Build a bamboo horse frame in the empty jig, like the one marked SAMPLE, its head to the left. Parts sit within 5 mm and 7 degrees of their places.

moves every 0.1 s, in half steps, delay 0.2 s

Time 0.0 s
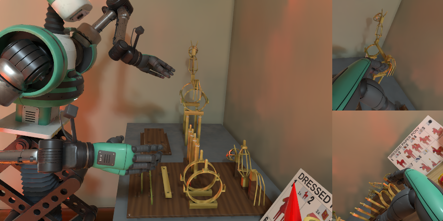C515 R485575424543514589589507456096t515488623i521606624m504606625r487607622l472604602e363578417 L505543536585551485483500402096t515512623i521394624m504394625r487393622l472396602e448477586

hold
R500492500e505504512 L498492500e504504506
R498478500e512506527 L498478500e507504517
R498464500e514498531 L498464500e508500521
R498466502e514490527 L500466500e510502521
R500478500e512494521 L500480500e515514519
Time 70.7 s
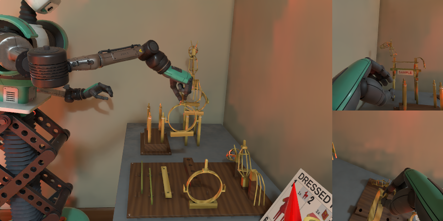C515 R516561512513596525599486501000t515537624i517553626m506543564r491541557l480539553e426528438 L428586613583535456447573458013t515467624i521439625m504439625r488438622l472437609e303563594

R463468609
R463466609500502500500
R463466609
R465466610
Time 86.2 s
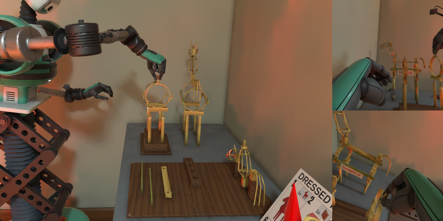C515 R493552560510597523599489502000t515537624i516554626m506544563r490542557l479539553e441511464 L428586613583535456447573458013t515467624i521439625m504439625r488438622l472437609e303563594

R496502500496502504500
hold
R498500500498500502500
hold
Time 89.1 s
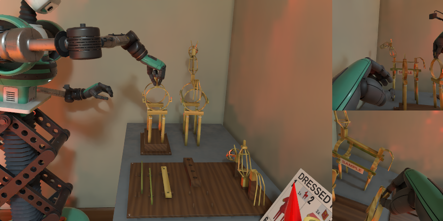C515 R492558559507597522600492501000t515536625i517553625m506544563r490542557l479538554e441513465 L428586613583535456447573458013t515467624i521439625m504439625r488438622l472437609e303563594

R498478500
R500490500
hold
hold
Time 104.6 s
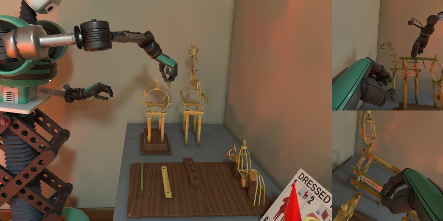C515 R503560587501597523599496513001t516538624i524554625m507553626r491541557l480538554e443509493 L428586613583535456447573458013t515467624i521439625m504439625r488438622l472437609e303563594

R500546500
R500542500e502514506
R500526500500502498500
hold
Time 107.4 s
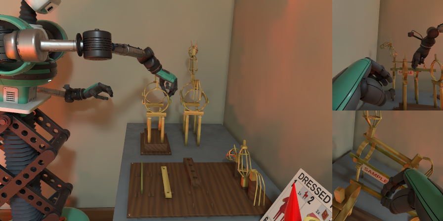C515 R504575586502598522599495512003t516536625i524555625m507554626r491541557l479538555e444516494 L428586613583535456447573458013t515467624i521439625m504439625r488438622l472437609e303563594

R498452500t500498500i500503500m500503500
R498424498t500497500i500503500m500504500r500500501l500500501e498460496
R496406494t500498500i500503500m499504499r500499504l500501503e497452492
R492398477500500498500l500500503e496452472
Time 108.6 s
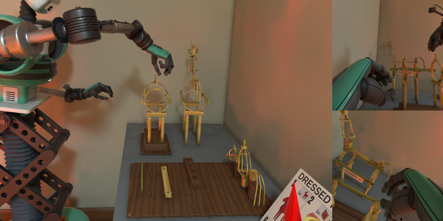C515 R496548558509597521599488512012t515533624i524560625m506561625r490540566l479539559e440502466 L428586613583535456447573458013t515467624i521439625m504439625r488438622l472437609e303563594

R469524389498500494500e446514401
R469524389496500494500
R469526389496500496500
R470524391498500496500
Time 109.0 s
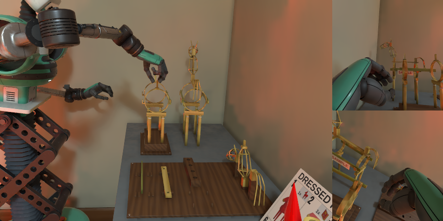C515 R490552536514597521598484511012t515533624i524560625m506561625r490540566l478539559e430504445 L428586613583535456447573458013t515467624i521439625m504439625r488438622l472437609e303563594

R470530393498500494500
R472544397498502494500
R473558406498502496500
R480578424498500498500e429526458
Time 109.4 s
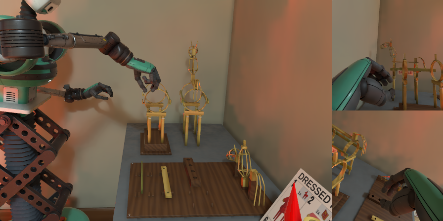C515 R484558514518596520597480512012t515533624i524560625m506561625r490540566l478539559e414511426 L428586613583535456447573458013t515467624i521439625m504439625r488438622l472437609e303563594

R486594443498500498500
R493606465498500498500
R495614482
R498614494
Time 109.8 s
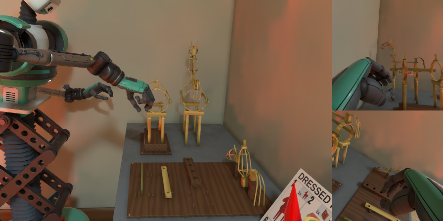C515 R480574499520596519597477511012t515533624i524560625m506561625r490540566l478539559e400517418 L428585613583535456447573458013t515467624i521439625m504439625r488438622l472437609e303563594

R500614498
R502614500
R502612500e536534523
R500608500e534536525
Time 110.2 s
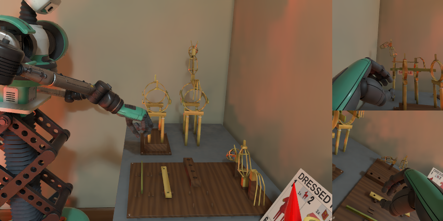C515 R480598498520596519597478512012t515533624i524560625m506561625r490540566l478539559e402523419 L428586613583535456447573458013t515467624i521439625m504439625r488438622l472437609e303563594

R500600498e528540524
R500586500e524536522
R500564500
R500534500
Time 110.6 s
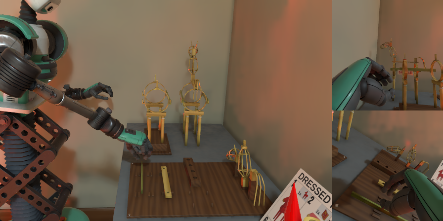C515 R480620498520596519597478512012t515533624i524560625m506561625r490540566l478539559e409531424 L428586613583535456447573458013t515467624i521439625m504439625r488438622l472437609e303563594

hold
R502498500498500498500
hold
R500498500
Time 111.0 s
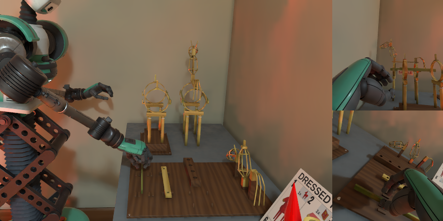C515 R479626498520596519597478511012t515533624i524560625m506561625r490540566l478539559e411535426 L428586613583535456447573458013t515467624i521439625m504439625r488438622l472437609e303563594

R500502500
R502512500500502500500
R504524500
R502526500500502500500
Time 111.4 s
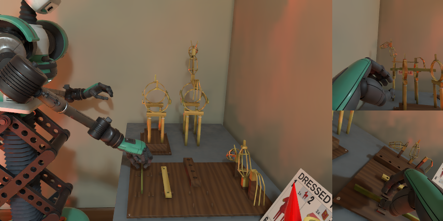C515 R480626498521596518597477512012t515533624i524560625m506561625r490540566l478539559e411535426 L428586613583535456447573458013t515467624i521439625m504439625r488438622l472437609e303563594

R500520500
R500510500
hold
Rt499500500
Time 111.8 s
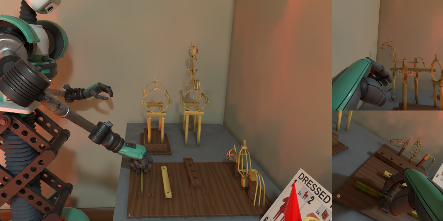C515 R480630498521596518597477510012t515533624i524560625m506561625r490540566l478539559e413538428 L428586613583535456447573458013t515467624i521439625m504439625r488438622l472437609e303563594

hold
Ri500498500m500498500
Rt500499500i500495500m500495500
hold
Ri500495500m500495500
Ri500495500m500495500
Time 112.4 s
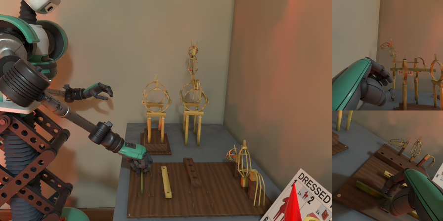C515 R480630498521596518597477510009t515534624i524558625m506559625r490540566l478539559e413538428 L428586613583535456447573458013t515467624i521439625m504439625r488438622l472437609e303563594

Ri499495500m500495500
Rt500502499i499499499m500500499
Rt500507498i499499498m500499498r500501498l501500498
R500502500t501510497i499498498m500498498r500500497
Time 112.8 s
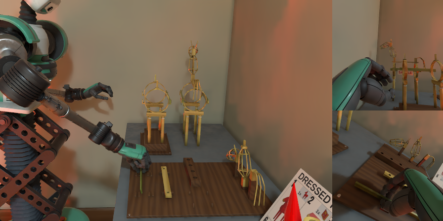C515 R480630498521596518597477510004t515533624i524552626m506552625r490540566l478539559e413538428 L428586613583535456447573458013t515467624i521439625m504439625r488438622l472437609e303563594

R500486500t501509498r500500497l501500497
R502468500r500500497
R502456500i499497499r500500497l501500497
R500460500t500503499r500500497
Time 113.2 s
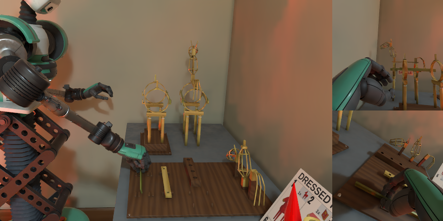C515 R480630498521596518597477510001t515536623i523552624m506552624r490540563l479539557e412538427 L428586613583535456447573458013t515467624i521439625m504439625r488438622l472437609e303563594

R500474502r500500497l500500498
R500490500i500497499l500501498
R500498500t500505499r500501498
hold
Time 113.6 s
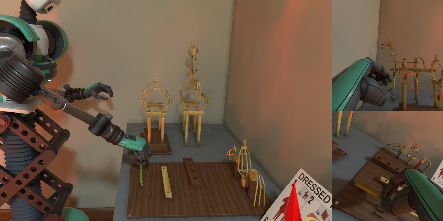C515 R480622498521596518597477510002t515535624i523552624m507552624r490540560l479539554e411534425 L428585613583535456447573458013t515467624i521439625m504439625r488438622l472437609e303563594

Rl501499501
hold
hold
Rl501499501
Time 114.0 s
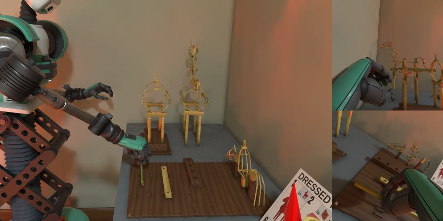C515 R480622498521596518597477510002t515535624i524552624m507552624r490541558l479539553e410534425 L428586613583535456447573458013t515467624i521439625m504439625r488438622l472437609e303563594

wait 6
R487488515
R473476532500500502500e506492502
R458462551500500504500e512488505
R447454562500500506500e517486509
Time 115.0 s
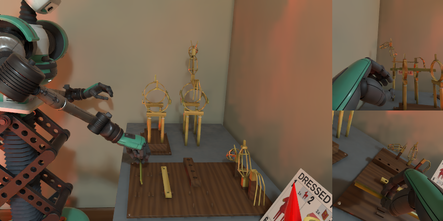C515 R478621500521596518597477510002t515535624i524552625m507552624r490541558l480538554e410534425 L428586613583535456447573458013t515467624i521439625m504439625r488438622l472437609e303563594

R440446572498500506500e521492514
R438444575497500508500e528496520
R440442580497500508500e538498529
R444440580499500508500e545498540
